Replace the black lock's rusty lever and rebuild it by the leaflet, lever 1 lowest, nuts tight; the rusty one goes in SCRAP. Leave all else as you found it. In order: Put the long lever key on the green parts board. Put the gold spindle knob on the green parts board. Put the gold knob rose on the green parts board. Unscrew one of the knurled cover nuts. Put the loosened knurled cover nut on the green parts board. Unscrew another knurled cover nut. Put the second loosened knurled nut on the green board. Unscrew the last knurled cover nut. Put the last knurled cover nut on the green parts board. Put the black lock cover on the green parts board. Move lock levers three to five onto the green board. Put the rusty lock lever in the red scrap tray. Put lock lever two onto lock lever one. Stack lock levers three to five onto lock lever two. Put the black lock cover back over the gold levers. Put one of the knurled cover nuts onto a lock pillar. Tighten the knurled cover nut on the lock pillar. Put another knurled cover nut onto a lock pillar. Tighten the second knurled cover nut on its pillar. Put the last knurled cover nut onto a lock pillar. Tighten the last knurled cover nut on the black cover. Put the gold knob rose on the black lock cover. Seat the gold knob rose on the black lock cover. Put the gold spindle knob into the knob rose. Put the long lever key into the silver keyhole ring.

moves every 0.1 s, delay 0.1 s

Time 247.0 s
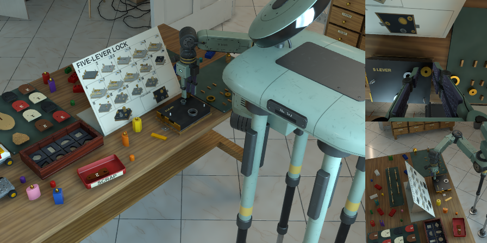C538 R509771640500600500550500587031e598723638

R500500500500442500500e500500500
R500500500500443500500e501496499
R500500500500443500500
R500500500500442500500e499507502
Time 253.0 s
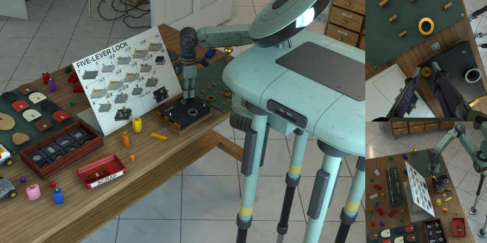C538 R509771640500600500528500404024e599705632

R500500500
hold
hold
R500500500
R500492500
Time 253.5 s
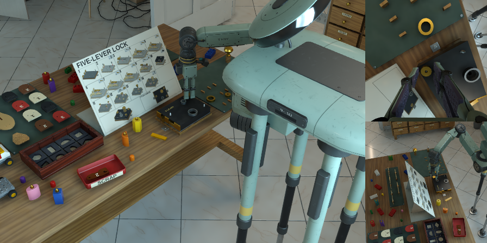C538 R509771640500600500528500404035e598705632

R501484500500499500500e502498498
R505479502500495500500
R512481504500488500500
R522490506500477500500
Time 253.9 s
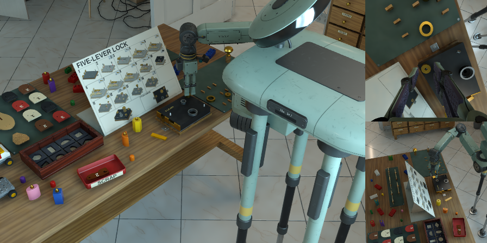C538 R509766640500600500530500405035e599704631

R532499509500466500500
R541507512500458500500
R547510514500452500500
R550511515500448500500
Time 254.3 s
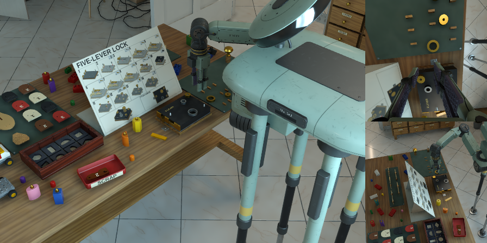C538 R521764644500600500568500427035e610711627

R549510514500448499500
R546510513500451499500e530515475
R540510511500458499500e525509476
R531512509500467499500
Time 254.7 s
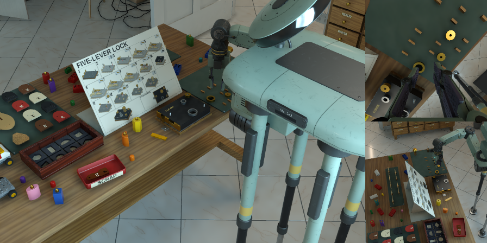C538 R542768650499600500600501490035e625723619

R521516507500477500500
R511521504500487500500
R504524501
R500522499
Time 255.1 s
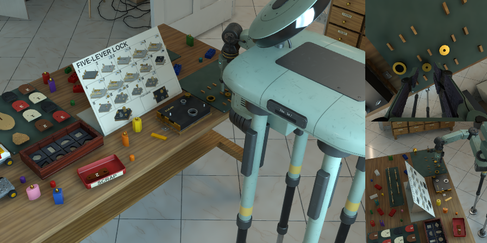C538 R551775654499600499597501526035e631728613

R500515500
R500507500
hold
hold
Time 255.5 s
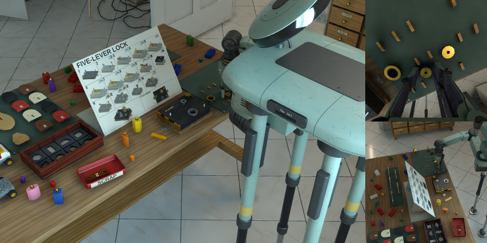C538 R551782654500600499596500526035e631732613

R500500500
R500500500501500500479
hold
R500500500500500500500
hold
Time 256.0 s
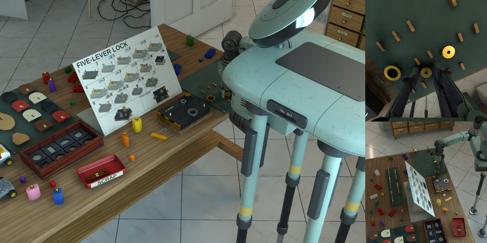C538 R551782653500600500596500526029e632732613

hold
hold
hold
hold
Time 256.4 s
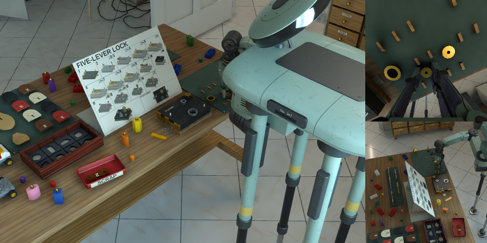C538 R551782654500600500596500526023e632732613

R500499500
R500492500
R500484500500498500500
R498477498500491500500e497485501
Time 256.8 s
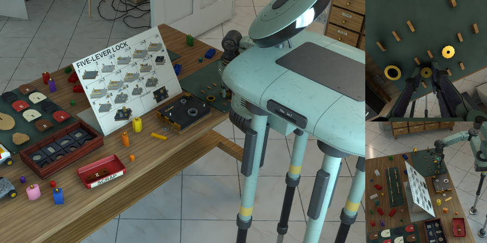C538 R551781654500600500596500526022e632731613

R496474495500481500500e497474498
R493479492500467500500e496480500
R490487489500456500500
R489493489500452500500e496493503
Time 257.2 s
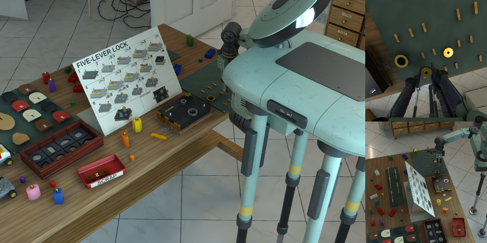C538 R550771652500600500586500551022e630723613

R489495488500450500500e495491503
R489496488500450500500
R489496488500450500500e495495504
R489496488500450500500e495494504
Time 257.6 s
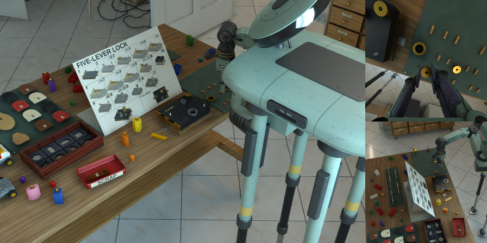C538 R545769647500600500532500595022e629722614

R489495488500450500500e494501507
R489496488499450500500e495496505
R490496488499450500500e494496505
R489495488500449500500e494498506
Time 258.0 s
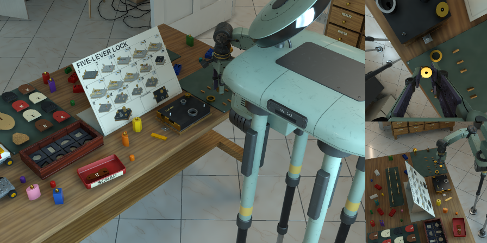C538 R541767642500600500462500592022e627720616

R489496488500449500500e494495505
R489496489500450500500e492497507
R489496488500449500500e493496506
R489496488500450500500e493496506
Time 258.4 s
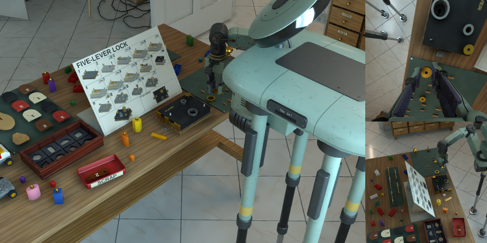C538 R536765637500600500410500543022e624719619

R489496488500450500500e492497507
R489495488500449500500e492495506
R489496488499449500500e491499508
R489496488499450500500e492497507
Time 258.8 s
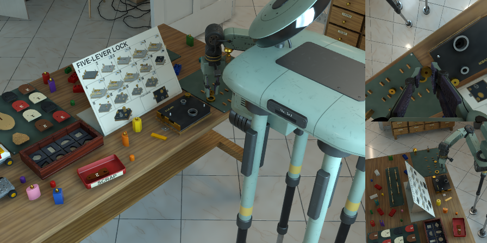C538 R532764631500600500404500472022e621717621

R489496488500450500500e491498508
R489496488500451500500e489504511
R490498488500454500500e489514514
R493506492500466500500e491517512
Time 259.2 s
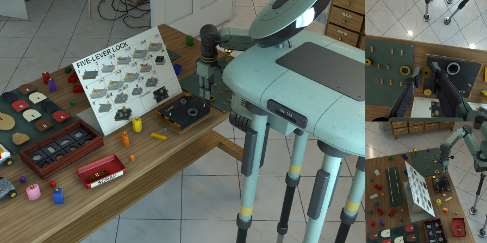C538 R527762625500600500453500412022e615719626

R495514495500477500500e495515508
R498520498500489500500e499514504
R499520499500496500500
R500517500
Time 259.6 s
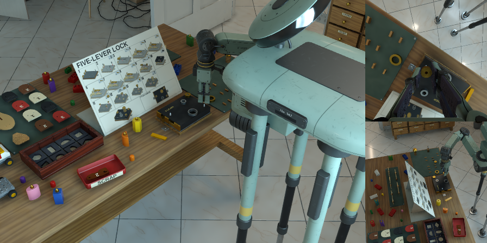C538 R525767624500600500479500402022e614723629

R500512500
R500506500
hold
hold
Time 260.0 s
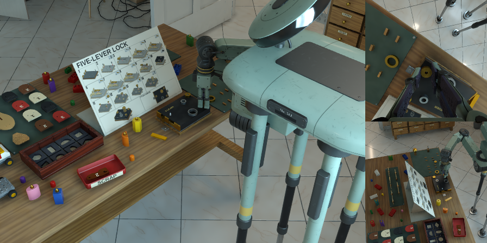C538 R525772624500600501480501402022e614726629

R500501499499522500500
R500501499499543500500
R500501499500553501500
R500501499500554501500e504476490
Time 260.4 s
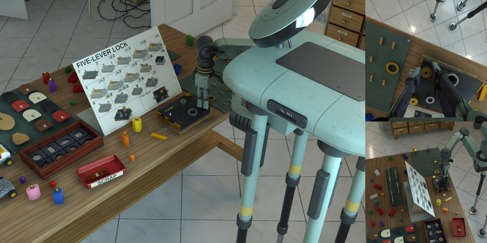C538 R525772624500600500453500412022e614723628

R500501499499554500500
R500501499499555500500
R500501499500555501500
R500501500500554501500
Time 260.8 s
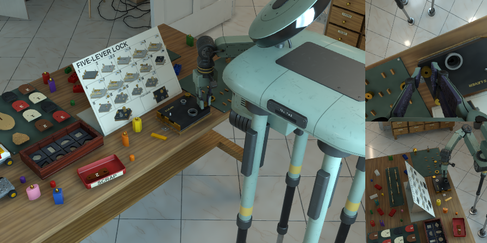C538 R525772624500600500405500470022e615713624

R500501500500555500500e500493497
R499501500500555500500e501497499
R499501500500554501500e499503501
R499501500500554501500e500499499
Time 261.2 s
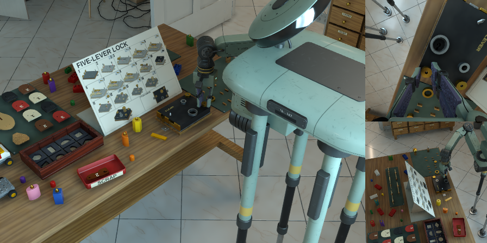C538 R525772624500600500411500545022e616708622

R499501500500555500500e500503502
R499501500500555500500e500499500
R499501500500554501500e501502500
R500501500500555501500e500499498
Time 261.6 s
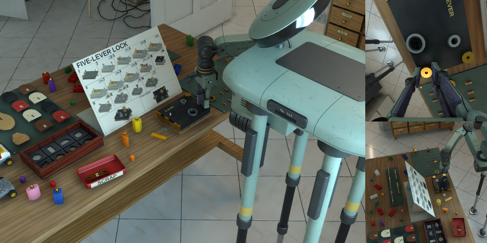C538 R525772624501600500468500595022e615708622

R500501500500555500500e500502501
R500501500500553500500e501499499
R500501501500554500500e500502501
R500501501500555500500e499500500
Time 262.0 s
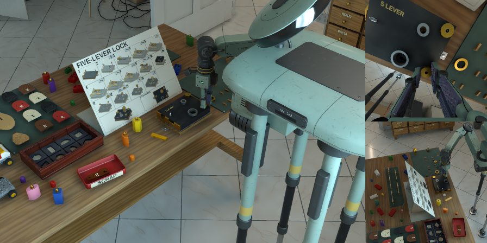C538 R525772623500600500543500590022e616708622

R500501501500553500500e500502501
R500501500500554500500e500498499
R500501500500554500500e500502501
R500501500500554500500e501499499
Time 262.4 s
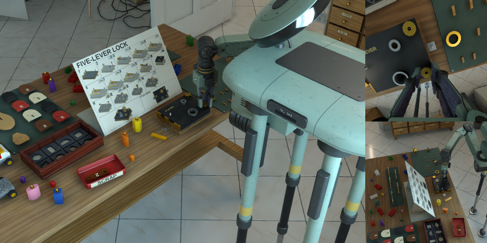C538 R525772624500600500594500534022e616708622

R500501500500555500500e500502501
R500500500500555500500e500498499
R501500500500554500500e500503501
R501500500500551500500
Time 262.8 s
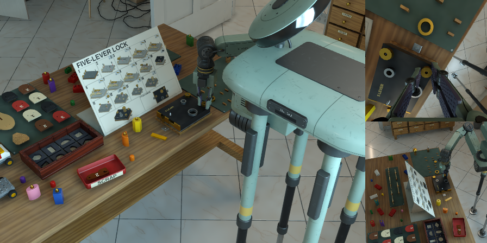C538 R525772624500600500591500458022e616708622

R501500500500532500500
R500500500500513500500
hold
hold
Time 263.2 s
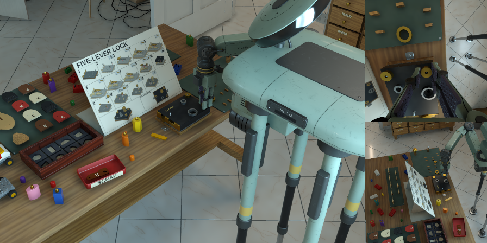C538 R525772624500600500561500420022e615706621

R501500500500498500510
R501500500500494500508
R500500500500475500500e502515506
R499500500500455500500
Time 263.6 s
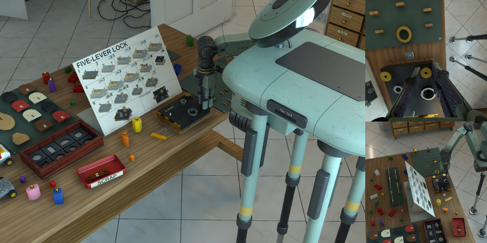C538 R525772624500600500563500422028e616706621

R500501500500445500500
R500500500500442500500
R500500500500442500500e497528511
R500500500500442500500
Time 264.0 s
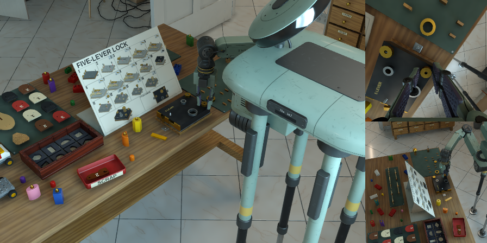C538 R525772624500600500599500483031e616716625

R500501500500442500500
R500500500501443500500e499506502
R500500500501441500500
R500500500500441499500e500499501
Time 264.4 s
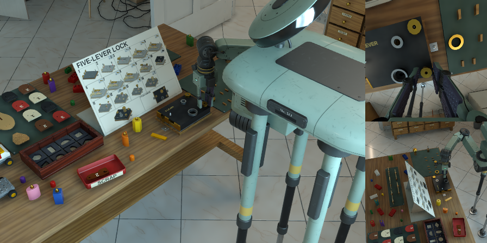C538 R525772624499600500579501561031e615725628

R500500500500443500500e499500500
R500500500500442500500e501494498
R500500500500442500500e501497499
R500500500500441500500e498502501
